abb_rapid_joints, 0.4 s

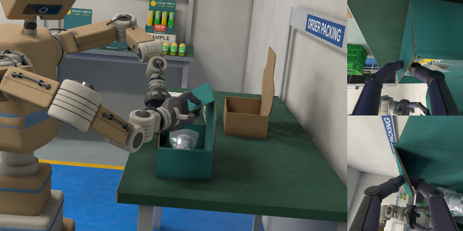R joints 98 48 -123 110 36 -9 -104, 539 -98 990, 63 77 9, 13 1 -99, 0, tips 0 -7 145, 0 7 146. L joints 114 35 -117 106 -28 16 0, 440 70 855, 11 -66 -74, 99 17 0, 0, tips 0 6 146, 0 -8 146. Torso joints 352. Base. Camera 430 -1566 1347, 3 97 -26, 100 -1 8
T_ROB_R: MoveAbsJ [98.3,47.6,-123.2,110.3,36.3,-8.6,-104.4], vmax, fine, tool0;
T_ROB_R: g_MoveTo 0.0;
T_ROB_R: Set_thumb [0.0,-6.6,145.4];
T_ROB_R: Set_index [0.0,7.2,146.0];
T_ROB_L: MoveAbsJ [114.4,35.2,-116.6,106.1,-28.3,15.9,-0.4], vmax, fine, tool0;
T_ROB_L: g_MoveTo 0.0;
T_ROB_L: Set_thumb [0.0,5.5,145.7];
T_ROB_L: Set_index [0.0,-7.8,145.8];
Set_torso [352.5];
Set_base [0.0,0.0,0.0];

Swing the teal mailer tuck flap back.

T_ROB_R: MoveAbsJ [101.2,48.9,-123.2,112.6,31.1,-10.4,-99.3], vmax, fine, tool0;
T_ROB_R: Set_thumb [0.0,-7.6,145.4];
T_ROB_R: Set_index [0.0,6.2,146.0];
T_ROB_L: MoveAbsJ [114.5,35.2,-116.6,106.1,-28.4,15.9,-0.4], vmax, fine, tool0;
T_ROB_L: Set_thumb [0.0,6.5,145.7];
T_ROB_L: Set_index [0.0,-6.8,145.8];
Set_base [-0.1,-0.1,0.0];
